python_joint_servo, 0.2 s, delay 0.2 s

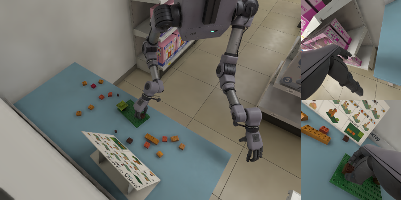R joints -33 10 107 -30 -57 75, 255 -404 41, 2 -3 -100, 57 -82 3, 26, tips 14 26 124, 22 66 126, 5 67 125, -12 43 56, -28 40 51. L joints 24 -15 65 -18 -54 8, 621 140 103, 0 0 -100, -100 0 0, 96, tips 15 12 123, 26 -105 124, 5 -106 125, -16 -106 122, -40 -102 103. Torso joints 548. Base. Camera 972 -408 1121, -61 6 -79, 14 99 -4
right.servo_j([-0.584, 0.183, 1.869, -0.527, -1.003, 1.311])
right.gripper.move(0.026)
right.move_thumb(0.014, 0.026, 0.124)
right.move_index(0.022, 0.066, 0.126)
right.move_middle(0.005, 0.067, 0.125)
right.move_ring(-0.012, 0.043, 0.056)
right.move_little(-0.028, 0.040, 0.051)
left.servo_j([0.422, -0.264, 1.143, -0.322, -0.937, 0.135])
left.gripper.move(0.096)
left.move_thumb(0.015, 0.012, 0.123)
left.move_index(0.026, -0.105, 0.124)
left.move_middle(0.005, -0.106, 0.125)
left.move_ring(-0.016, -0.106, 0.122)
left.move_little(-0.040, -0.102, 0.103)
torso.move(0.548)
base.move(0.000, 0.000, 0.000)

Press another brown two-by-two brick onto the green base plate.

right.servo_j([-0.586, 0.189, 1.869, -0.520, -1.003, 1.315])
right.gripper.move(0.010)
right.move_thumb(0.017, 0.051, 0.116)
right.move_index(0.021, 0.052, 0.121)
right.move_middle(0.005, 0.055, 0.120)
right.move_ring(-0.012, 0.042, 0.056)
right.move_little(-0.027, 0.040, 0.051)
